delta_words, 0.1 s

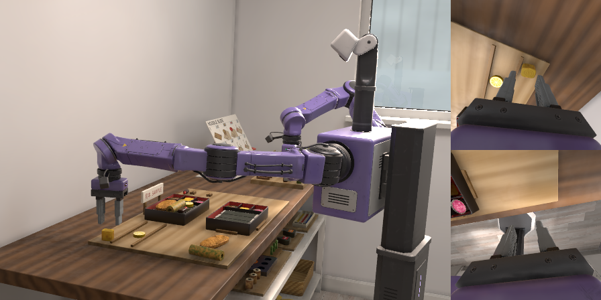R 251 408 1877, 0 100 0, 34 0 94, 42. L -318 469 1470, 1 100 1, -99 1 14, 42. Base. Camera 542, 1 17 99, 100 -4 0

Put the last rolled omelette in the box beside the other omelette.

R right 0 L left 6 down 5 near 2 tipnear 1 ccw 1 tipleft 1 B500500500
